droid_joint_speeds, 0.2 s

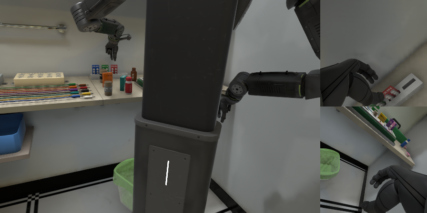R joints -11 42 -55 119 -15 -50 49, 259 -100 768, 0 0 -100, 91 42 0, 38, tips 13 14 104, 20 65 105, 6 65 105, -8 34 55, -18 33 50. L joints 13 61 -14 80 34 -61 52, 499 574 922, 0 0 -100, -70 -72 0, 28, tips 13 -19 105, 20 -59 105, 5 -60 106, -8 -34 55, -18 -33 50. Torso joints 816. Base. Camera -613 -113 1107, 89 30 -35, 34 -94 7

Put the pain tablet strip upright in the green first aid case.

[0.00, 0.00, 0.00, 0.00, 0.00, 0.00, 0.00, 0.52, 0.000, 0.000, 0.000, 0.000, 0.000, 0.000, 0.000, 0.000, 0.000, 0.000, 0.000, 0.000, 0.000, 0.000, 0.000, 0.01, 0.00, 0.00, -0.01, 0.00, 0.00, -0.01, 0.65, 0.000, 0.000, 0.000, 0.000, 0.000, 0.000, 0.000, 0.000, 0.000, 0.000, 0.000, 0.000, 0.000, 0.000, 0.000, 0.000, 0.000, 0.000, 0.00]
